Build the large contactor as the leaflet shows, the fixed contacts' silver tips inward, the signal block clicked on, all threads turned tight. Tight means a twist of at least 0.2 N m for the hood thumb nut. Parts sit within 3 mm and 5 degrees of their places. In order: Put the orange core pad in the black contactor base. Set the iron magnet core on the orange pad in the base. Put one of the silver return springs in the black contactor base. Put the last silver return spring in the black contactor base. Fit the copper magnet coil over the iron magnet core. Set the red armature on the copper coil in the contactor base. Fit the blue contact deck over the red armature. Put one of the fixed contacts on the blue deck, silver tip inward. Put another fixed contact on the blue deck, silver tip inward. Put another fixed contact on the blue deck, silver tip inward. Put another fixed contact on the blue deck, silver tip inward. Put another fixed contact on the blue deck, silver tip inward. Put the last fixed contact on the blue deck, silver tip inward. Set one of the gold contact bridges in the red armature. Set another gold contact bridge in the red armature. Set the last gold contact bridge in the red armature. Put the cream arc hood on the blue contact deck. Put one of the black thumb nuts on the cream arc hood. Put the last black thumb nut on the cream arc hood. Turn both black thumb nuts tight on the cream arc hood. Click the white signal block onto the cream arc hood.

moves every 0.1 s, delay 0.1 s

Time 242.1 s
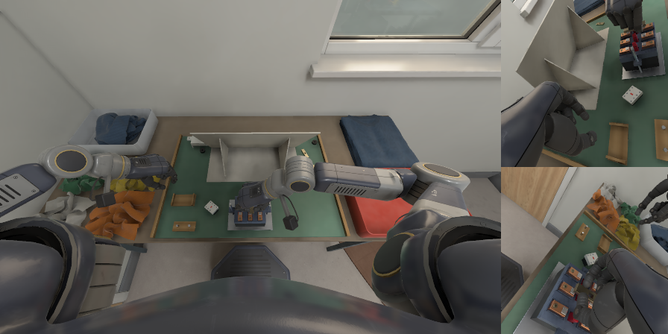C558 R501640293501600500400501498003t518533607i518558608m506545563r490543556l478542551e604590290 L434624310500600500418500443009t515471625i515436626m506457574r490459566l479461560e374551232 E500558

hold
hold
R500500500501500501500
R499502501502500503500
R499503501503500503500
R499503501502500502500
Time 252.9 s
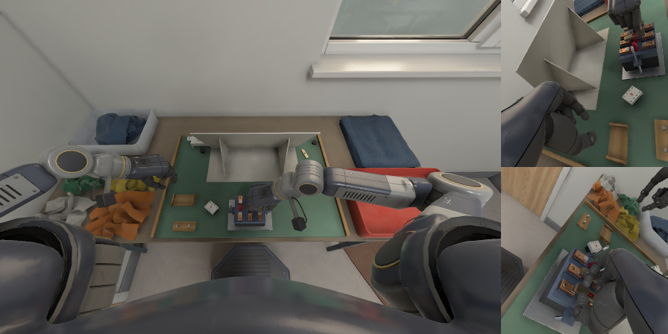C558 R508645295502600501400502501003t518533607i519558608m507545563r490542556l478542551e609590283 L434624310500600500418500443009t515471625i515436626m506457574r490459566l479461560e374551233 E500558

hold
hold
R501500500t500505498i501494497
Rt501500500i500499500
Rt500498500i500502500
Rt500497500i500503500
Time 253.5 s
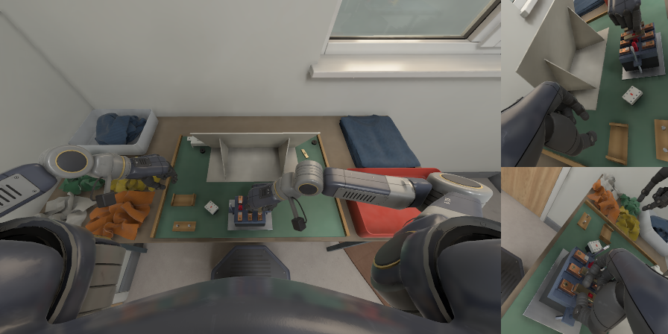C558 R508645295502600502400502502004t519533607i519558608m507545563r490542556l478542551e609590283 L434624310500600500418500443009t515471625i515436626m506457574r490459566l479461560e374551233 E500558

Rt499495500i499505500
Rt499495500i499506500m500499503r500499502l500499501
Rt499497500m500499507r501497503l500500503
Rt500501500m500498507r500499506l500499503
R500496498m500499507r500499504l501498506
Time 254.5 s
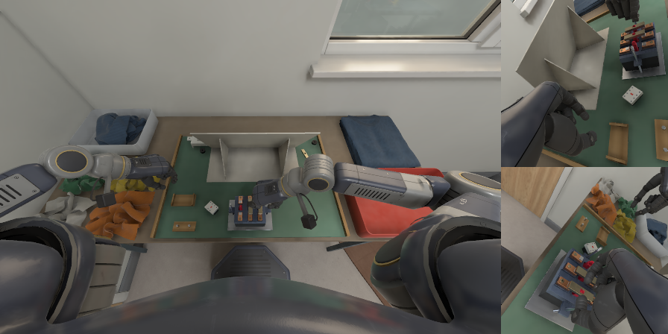C558 R516636295501600503400501499010t518529607i518565608m507544573r490540564l478539559e616582277 L434624310500600500418500443009t515471625i515436626m506457574r490459566l479461560e374551232 E500558

R556490512502496501500r500500502l501500501
R558495516502496500500t500499500
R557499520502495500500
R555501524503494501500e506495470
R551502529503494501500
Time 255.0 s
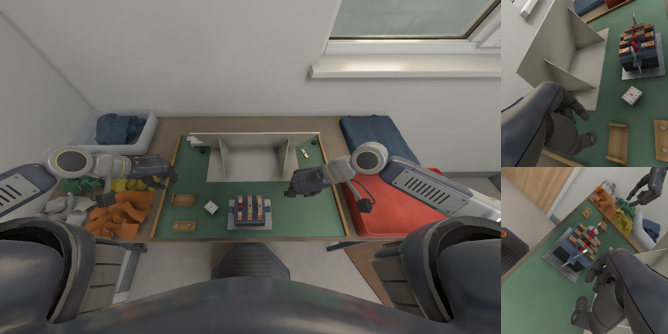C558 R546633306499600508400500491013t517527606i517567607m507543574r490540566l479539560e625575252 L434624310500600500418500443009t515471625i515436626m506457574r490459566l479461560e374551233 E500558

R548503535503495500500
R543505540503495500500
R536507545503494500500e495504527
R528510550503494500500e492503537
R522513553503495501500e488505543
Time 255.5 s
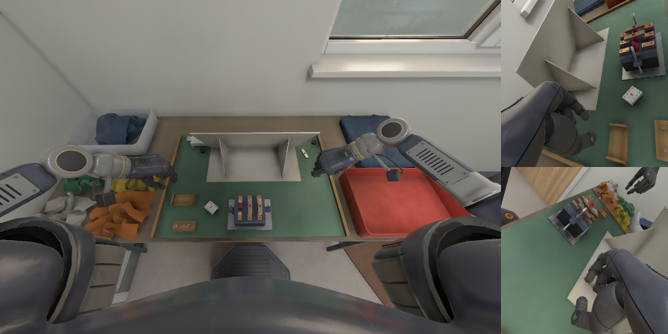C558 R568637329496599513402499480013t517527606i517567607m507543574r490540566l479539560e623578261 L434624310500600500418500443009t515471625i515436626m506457574r490459566l479461560e374551233 E500558

R516517554503496501500e483507546
R510520554503496500500e477508549
R503525551503496500500e471509550
R497532548503496500500e464512549
R492534540503496500500e461513543
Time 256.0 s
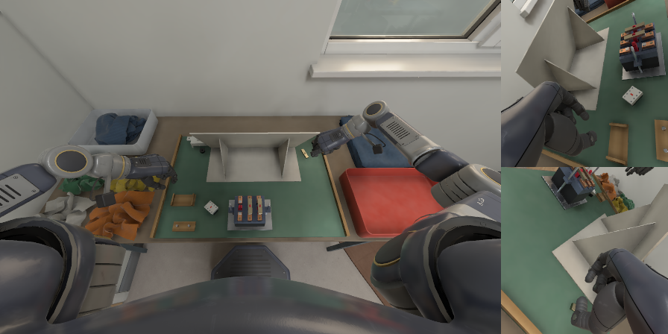C558 R572649358492598516404497472013t517527606i517567607m507543574r490540566l479539560e609583288 L434624309500600500418500443009t515471625i515436626m506457574r490459566l479461560e374551232 E500558

R488532528503497500500e464512533
R490525517502498500500
R494518507
R497510502
R499504499501500499500
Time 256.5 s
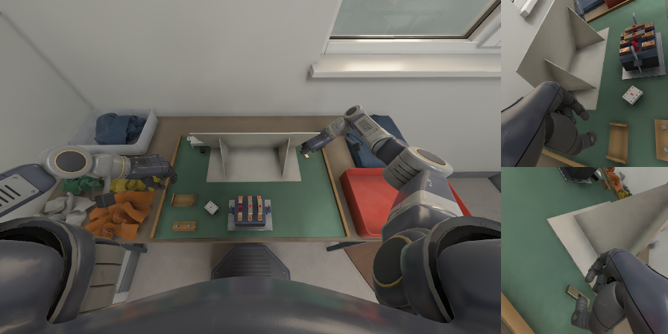C558 R568662368490598518405497468013t517527606i517567607m507543574r490540566l479539560e596588299 L434624309500600500418500443009t515471625i515436626m506457574r490459566l479461560e374551232 E500558

R500500499
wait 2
Lt500501500i500498500m500500501
Lt500510502i500488502m500499512
Lt500524502i502474502m499490532
Lt500535499i505466499m498462547
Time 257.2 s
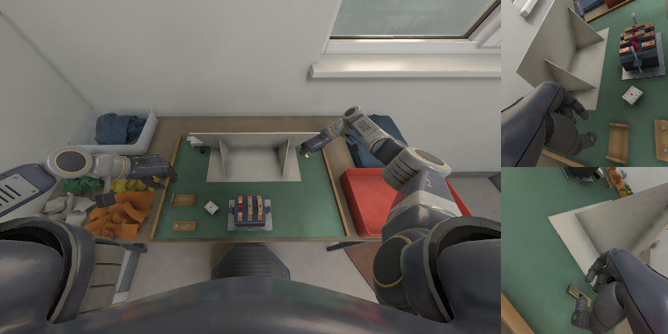C558 R568662368491598519405498468013t517527606i517567607m507543574r490540566l479539560e596588298 L434624309500600500418500443017t515476626i515429627m506457581r490459566l479461560e374551232 E500558

Lt500532496i505471496m500441538
Li507483496m501451518
Lm502469503
hold
Li501499500
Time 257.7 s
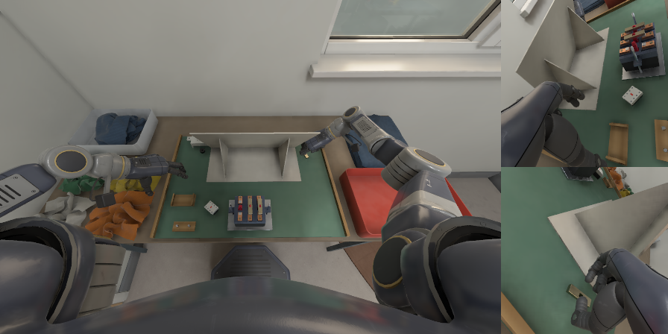C558 R568662368491598519405498468013t517527606i517567607m507543574r490540566l479539560e596588298 L434624309500600500418500443096t515511623i523395624m506397625r490459566l479461560e374551232 E500558

hold
hold
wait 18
R500504499
R500510498
R500512498
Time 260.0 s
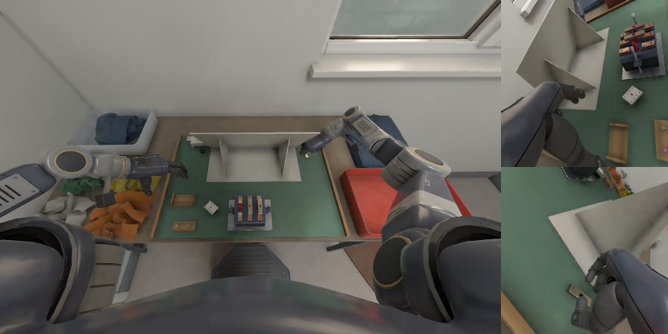C558 R568664368491598519405498468013t517527606i517567607m507543574r490540566l479539560e595589299 L434624309500600500418500443096t515512623i524394624m506394625r490459566l479461560e374551232 E500558

R500511499
R500509499
R500505499t500504500i500496500
hold
R500500499t500504500i500495500
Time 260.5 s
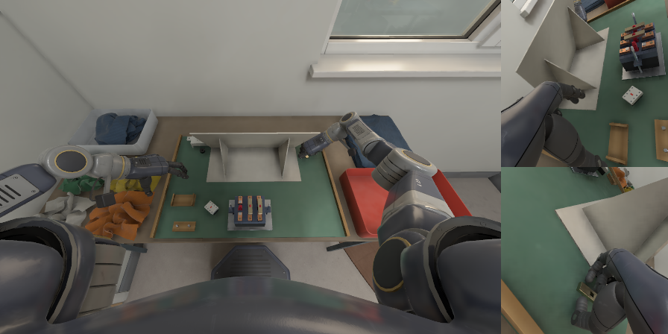C558 R568669368491598519405498468011t517529606i517565608m507543574r490540566l479539560e592590300 L434624309500600500418500443096t515512623i524394624m506394625r490459566l479461560e374551232 E500558

Rt500503500i500495500
Ri500495500
Rt500502500i500495500
Rt500502500i500495500
Rt500500499i500498499
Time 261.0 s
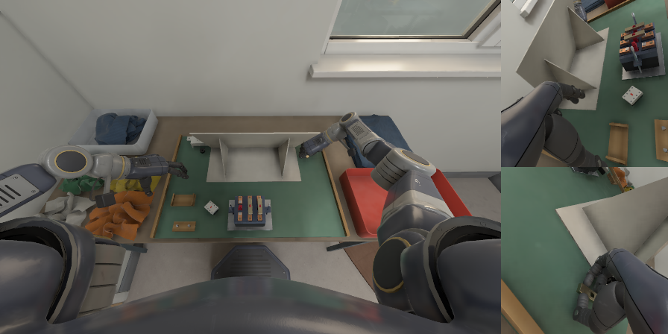C558 R568669368491598519405498468004t517532606i518559608m507543574r490540566l479539560e592590300 L434624309500600500418500443096t515512623i524394624m506394625r490459566l479461560e374551232 E500558

Rt501504498i501496497m500500498r500501498l500500498
Rt502508496i502493495m500500497r500500497
R500498498t501509496i501492495m500500497l501500497 L500499501t500490502i500508501m500504500
R501493497t501510496i502490495m500500497r500500497 L498499510500497500500t500489502i500509501m500512500
R504487495m500500497r500500497l501500498 L496500522500493500500i500508501m500512500
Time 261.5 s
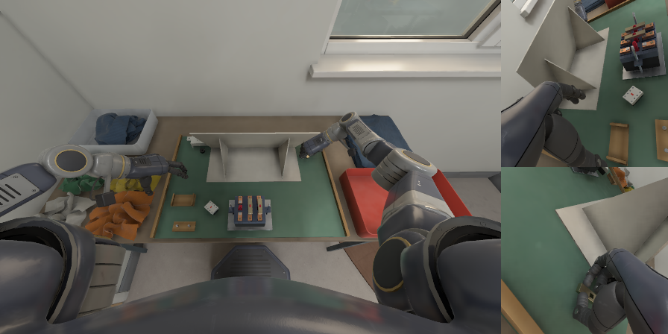C558 R568668367491598519405498468003t518533606i518558608m507543571r490540563l479539557e593590299 L433624311500600500419500441090t515505624i524401625m506398625r490459566l479461560e374551234 E500558

R507479489500501501500t500510495m500500497l500500498 L493500536500489500500t500495500i500506500m500505500e497494530
R509471481500502501500m500500497r500500497l500500498e534489476 L492499545500486500500t500499500i500502500e499491539
R509466471500503500500e540487466 L493499550501485500500t500494501i500504501m500502500r500500499l500500499e502491543
R505463463500503500500m500500497r500501497l500501498e538488460 L494500552501484501500t500499500i500501500l500501500e505490546
R499465456500503501500e533490456 L496501554500483501500e509490550
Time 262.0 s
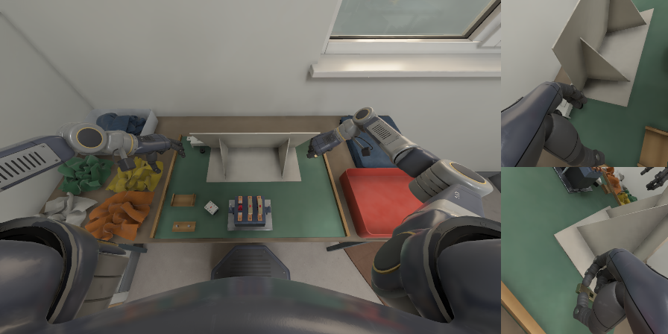C558 R572652355492598520404498472002t518534606i520558608m507544566r490540559l479540554e611585283 L429624336500600499437500423076t515498625i524407626m506406625r490459566l479461559e374547254 E500558

R493468451500503501500m500500497l500501498e528491455 L499503557501482500500l500500501e514490553
R486473449499503501500e522493455 L502506559501482500500
R481478448499503500500m500501498r499501499l500501498e516494457 L506508558501482500500t500501500r500500501e521504552
R475482449500503500500e512496460 L510513556501482500500
R471485450500504501500e508496464 L513518554501481500500
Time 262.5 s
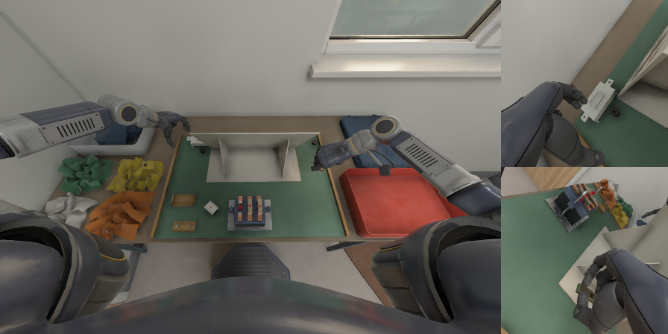C558 R564638328494598520402498479002t518534606i520558608m507544563r490541557l478541551e623580257 L432628369501600499466500406078t515500624i524407625m506407625r490459566l479461560e384547283 E500558

R465488452499504501500m500501500r500501499e505496471 L515526549501481501500
R460490456499503501500e503497481 L517534542501482501500
R456493461500503500500e501498493 L516537529501485501500
R452495465500504500500e500499504 L512535515501488501500
R448496469500504501500e497502519 L507527505501492500500
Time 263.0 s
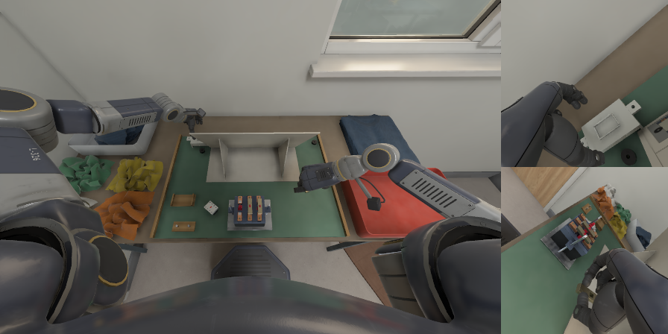C558 R541634305495598521401498487003t518534606i520558608m507545563r490542556l478542551e625579249 L440646389500600500496500400078t515500624i524407625m506407625r490459566l479461560e402555304 E500558

R446497473500504501500 L504518500500495500500
R444498478500504500500 L501509499
R443500482500503500500
R443502484500503501500
R444504486500504501500
